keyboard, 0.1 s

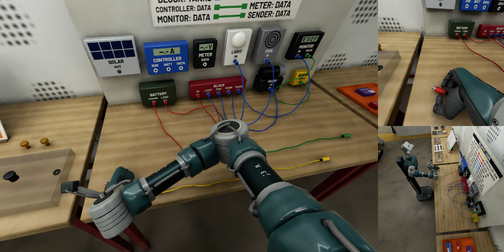R -254 524 240, -53 84 11, 21 1 98, 13, tips 18 28 106, 17 67 108, 6 43 74, -10 40 66, -21 39 60. Base. Head -12 45. Camera 520, 0 71 71, 100 0 0

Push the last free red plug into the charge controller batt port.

> r1 x6 index 0 -1 0
